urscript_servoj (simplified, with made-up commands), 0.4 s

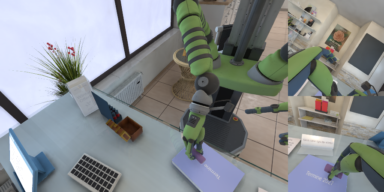R joints -12 47 12 87 96 -31 -80, 770 14 1024, 12 28 -95, 97 -25 5, 6, tips 21 28 147, 14 62 144, 7 36 67. L joints -19 22 -22 132 -18 -62 61, 671 146 1182, 64 -73 -24, -75 -55 -36, 118, tips 15 27 141, 23 -110 144, 6 -110 144. Torso joints 512. Camera 1057 37 1554, -56 -47 -68, -57 81 -9
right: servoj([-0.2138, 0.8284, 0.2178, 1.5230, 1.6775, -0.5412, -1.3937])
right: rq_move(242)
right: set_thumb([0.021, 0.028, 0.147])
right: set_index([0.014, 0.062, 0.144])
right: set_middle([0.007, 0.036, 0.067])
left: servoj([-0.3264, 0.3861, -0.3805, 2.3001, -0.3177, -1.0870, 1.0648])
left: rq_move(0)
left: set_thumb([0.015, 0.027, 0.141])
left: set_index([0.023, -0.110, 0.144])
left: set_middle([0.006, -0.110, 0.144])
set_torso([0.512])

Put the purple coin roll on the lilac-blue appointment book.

right: servoj([-0.2772, 0.8891, 0.1891, 1.4906, 1.6415, -0.5335, -1.3292])
right: rq_move(255)
right: set_thumb([0.019, 0.059, 0.143])
right: set_index([0.019, 0.030, 0.129])
right: set_middle([0.007, 0.036, 0.066])
left: servoj([-0.3265, 0.3853, -0.3804, 2.3003, -0.3182, -1.0867, 1.0650])
